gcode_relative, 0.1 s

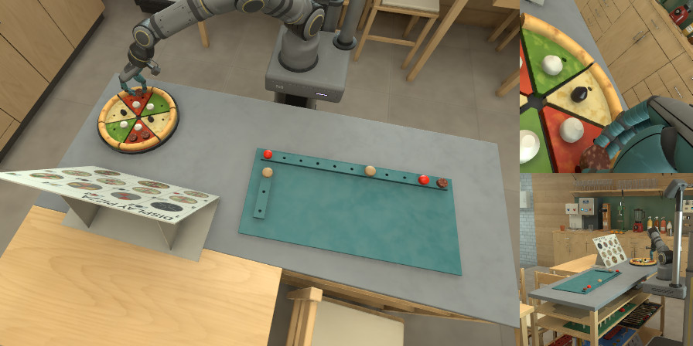R 364 -496 52, 0 0 -100, 50 -87 0, 21, tips 13 22 104, 17 56 105, 4 56 105. Base. Camera 880 64 763, -40 -11 -91, -24 97 -1

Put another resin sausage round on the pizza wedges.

G91 G1 X0.3 Y-0.3 Z-3.9 A0.0 B0.0 C0.0 S5.9
